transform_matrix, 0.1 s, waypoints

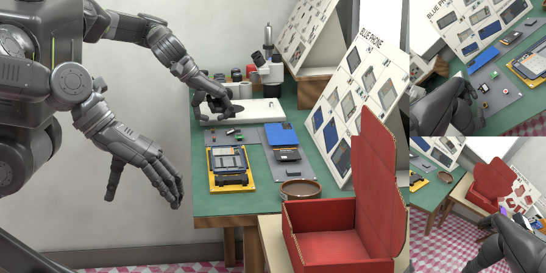R 375 -391 868, 0 0 -100, 100 0 0, 96, tips 15 -12 123, 21 106 124, 4 106 125, -13 107 122, -28 104 102. L 400 240 782, 0 0 -100, -98 -19 0, 10, tips 17 -29 107, 18 -65 108, 6 -43 74, -10 -40 66, -21 -39 59. Base. Camera 649 -1332 1329, -16 92 -35, 99 15 -5
right matrix: -0.001 1.000 0.001 0.375 1.000 0.001 -0.003 -0.391 -0.003 0.001 -1.000 0.868; gripper: 0.096; thumb: 0.015 -0.012 0.123; index: 0.021 0.106 0.124; middle: 0.004 0.106 0.125; ring: -0.013 0.107 0.122; little: -0.028 0.104 0.102
left matrix: 0.189 -0.982 0.000 0.400 -0.982 -0.189 0.003 0.240 -0.003 -0.001 -1.000 0.782; gripper: 0.010; thumb: 0.017 -0.029 0.107; index: 0.018 -0.065 0.108; middle: 0.006 -0.043 0.074; ring: -0.010 -0.040 0.066; little: -0.021 -0.039 0.059
base: 0.000 0.000 0.000

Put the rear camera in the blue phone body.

right matrix: 0.000 1.000 0.000 0.375 1.000 0.000 -0.001 -0.391 -0.001 0.000 -1.000 0.867
left matrix: 0.188 -0.982 0.001 0.400 -0.982 -0.188 0.002 0.237 -0.002 -0.001 -1.000 0.763; middle: 0.006 -0.043 0.073
base: 0.000 -0.001 -0.001
